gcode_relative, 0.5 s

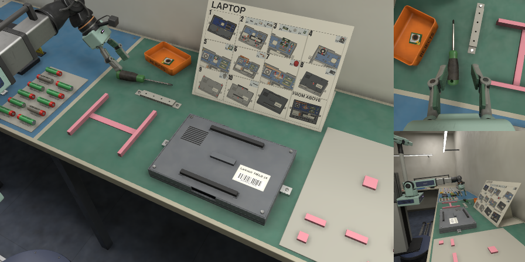R 681 -132 88, 10 -53 -84, -98 -22 2, 47. Base. Camera -59 -847 820, 58 35 -74, 46 -88 -6

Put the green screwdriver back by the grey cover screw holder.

G91 G1 X-41.9 Y3.1 Z56.6 A13.5 B2.5 C0.2 S95.7
